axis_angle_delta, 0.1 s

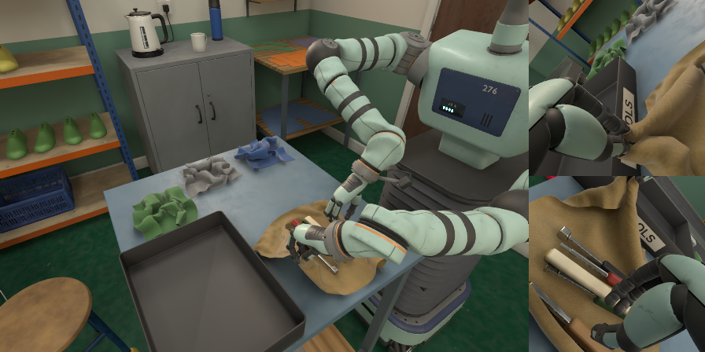R 508 -6 55, 0 0 -100, 99 -12 0, 21, tips 13 22 105, 17 56 105, 4 56 105. L 684 57 98, 7 -16 -98, -42 89 -18, 0, tips 11 -34 105, 18 -39 105, 4 -40 106. Base. Camera 935 335 576, -41 -68 -60, -85 52 -1

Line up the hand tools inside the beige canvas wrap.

right position: -0.3 -0.1 0.1; rotation: -0.11 0.01 -0.99 0.7; gripper: 2.1; thumb: 0.0 -0.1 -0.1; index: 0.0 0.0 0.0; middle: 0.0 0.0 0.0
left position: 0.0 0.0 0.0; thumb: 0.4 -2.3 -1.0; index: -0.3 1.5 -0.8; middle: 0.0 0.9 -0.5
